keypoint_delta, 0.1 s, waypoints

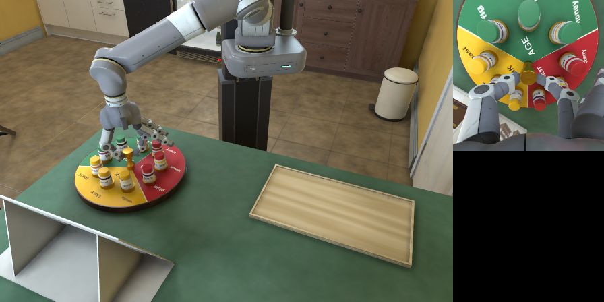R -304 679 890, 1 100 0, 91 -1 42, 27, tips 0 -27 175, 30 126 156, 0 23 178, -30 126 155. Base. Camera 769, 0 60 80, 100 1 0

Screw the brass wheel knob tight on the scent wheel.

R498499502495500497503500502t500497500i500500500m500503500r500499500 B501500500
